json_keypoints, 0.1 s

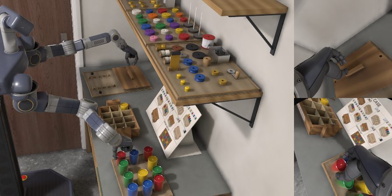R 493 -376 901, -1 0 -100, 80 61 0, 36, tips 15 11 124, 15 81 125, 6 44 74, -10 40 66, -22 39 60. L 710 421 949, 0 0 -100, -100 -9 0, 16, tips 15 -32 124, 23 -63 125, 6 -62 125, -10 -40 66, -21 -39 60. Base. Camera 269 -1533 2026, 23 80 -56, 97 -24 5
{"right": {"points": [493.8, -375.8, 1020.8, 470.4, -392.7, 900.9, 515.3, -358.4, 900.7], "thumb": [14.8, 10.9, 124.4], "index": [14.8, 81.2, 125.5], "middle": [6.4, 43.7, 74.4], "ring": [-9.9, 40.4, 65.7], "little": [-21.5, 38.8, 59.6]}, "left": {"points": [709.3, 420.4, 1068.9, 691.9, 419.1, 948.8, 727.7, 422.5, 948.9], "thumb": [15.4, -31.5, 124.4], "index": [23.2, -62.6, 125.5], "middle": [5.9, -62.4, 125.1], "ring": [-9.7, -40.1, 65.8], "little": [-20.9, -38.8, 59.8]}, "base": [0.0, 0.0, 0.000]}

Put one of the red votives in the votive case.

{"right": {"points": [493.3, -375.3, 1014.3, 472.7, -391.2, 894.4, 513.4, -360.3, 894.2], "thumb": [14.7, 14.4, 124.4], "index": [14.8, 76.3, 125.5], "middle": [6.4, 43.7, 74.5], "ring": [-9.9, 40.4, 65.9], "little": [-21.2, 38.6, 59.7]}, "left": {"points": [709.3, 420.5, 1068.8, 692.0, 419.3, 948.8, 727.6, 422.6, 948.9], "thumb": [15.4, -32.2, 124.4], "index": [23.2, -62.7, 125.5], "middle": [5.8, -61.9, 125.1], "little": [-21.0, -38.8, 59.7]}}
